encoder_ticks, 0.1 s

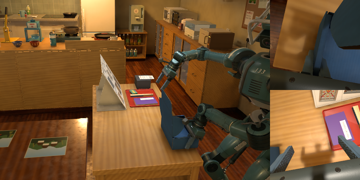R joints 74 71 -69 116 -114 75 45, 500 -323 261, 51 0 -86, 1 -100 0, 110. L joints 71 34 -92 110 -129 80 82, 456 100 105, 34 0 -94, 2 -100 1, 9. Torso joints 354. Base. Camera 882 1077 847, -14 -91 -40, -99 15 3
2884,2855,1267,3371,753,2905,2562,110,2858,2435,997,3302,581,2955,2977,9,354,0,0,2048

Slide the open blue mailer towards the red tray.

2883,2857,1267,3370,754,2902,2560,110,2858,2435,997,3302,580,2956,2978,8,354,0,-3,2048
